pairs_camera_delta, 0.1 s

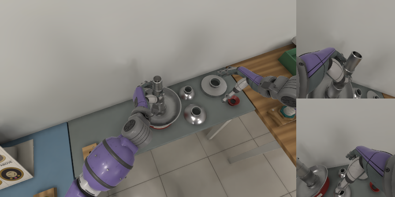R 279 -48 630, -59 34 74, 6 -89 46, 96, tips 15 -12 123, 21 106 124, 4 106 125, -13 107 122. L 35 -33 646, 67 -28 69, 66 64 -38, 36, tips 16 -21 124, 24 -72 125, 6 -73 125, -10 -43 56. Base. Camera 825, -8 -46 -88

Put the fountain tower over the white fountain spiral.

R: position x=+0 y=+0 z=+0 | L: position x=+0 y=+0 z=+0 rotation rx=-0.1 ry=+0.1 rz=+0.0 grip=+4 thumb thumb_x=+0 thumb_y=+2 thumb_z=+0 index index_x=+0 index_y=-2 index_z=+0 middle middle_x=+0 middle_y=-2 middle_z=+0 ring ring_x=+0 ring_y=+0 ring_z=+0
